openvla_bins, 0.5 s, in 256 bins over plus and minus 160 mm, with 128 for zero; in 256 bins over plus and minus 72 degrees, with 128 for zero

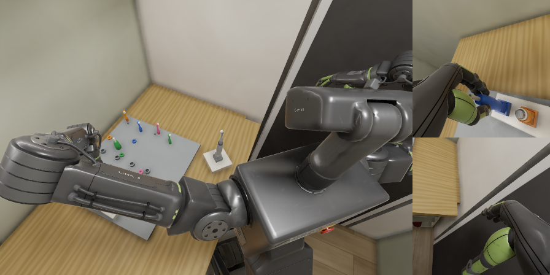R 435 -132 734, -5 58 81, -57 -68 45, 96, tips 15 -12 123, 21 106 124, 4 106 125, -13 107 122, -28 104 102. L -354 193 694, -5 58 81, -27 -79 55, 14, tips 14 -31 124, 24 -58 125, 6 -61 125, -10 -43 56, -22 -42 51. Base. Camera 848, 5 -58 -81

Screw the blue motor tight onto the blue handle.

128 128 128 128 128 128 255 128 128 128 128 128 128 128 128 128 128 128 128 128 128 128 128 128 127 127 141 145 0 128 125 126 128 129 127 128 130 127 128 128 128 128 128 128 128 128 128
